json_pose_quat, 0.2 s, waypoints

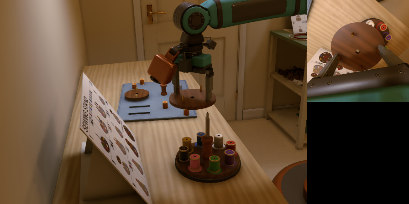R 664 -161 217, -1 0 -100, -37 93 0, 104. Camera 1229 633 601, -44 -81 -39, -87 50 -6
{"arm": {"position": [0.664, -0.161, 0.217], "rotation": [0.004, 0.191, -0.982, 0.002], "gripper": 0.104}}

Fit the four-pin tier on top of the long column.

{"arm": {"position": [0.665, -0.102, 0.223], "rotation": [0.003, 0.194, -0.981, 0.000], "gripper": 0.095}}
